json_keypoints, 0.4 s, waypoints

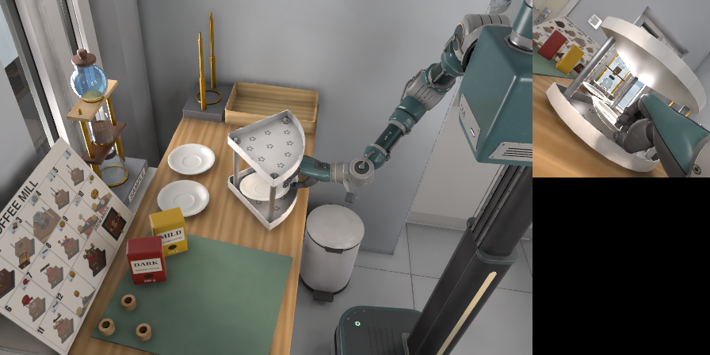R 454 -178 44, 67 -7 -74, 74 -4 68, 0, tips 14 36 124, 21 49 124, 3 49 123, -12 49 121, -27 49 109. Base. Camera 514 806 993, 0 -73 -69, -100 -5 5
{"arm": {"points": [373.1, -169.1, 132.7, 446.4, -177.6, 37.5, 461.1, -178.5, 51.0], "thumb": [14.2, 36.4, 123.5], "index": [20.8, 48.5, 123.5], "middle": [3.2, 49.0, 123.2], "ring": [-12.4, 48.7, 120.8], "little": [-27.2, 49.5, 109.4]}, "base": [0.0, 0.0, 0.000]}

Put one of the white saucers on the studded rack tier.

{"arm": {"points": [376.5, -170.9, 130.6, 443.3, -177.4, 30.6, 458.9, -178.9, 43.1], "thumb": [16.3, 69.7, 106.5], "index": [18.3, 26.3, 110.1], "middle": [4.5, 39.5, 117.5], "ring": [-12.0, 47.1, 120.2], "little": [-27.1, 50.0, 109.4]}, "base": [0.0, -0.1, 0.000]}
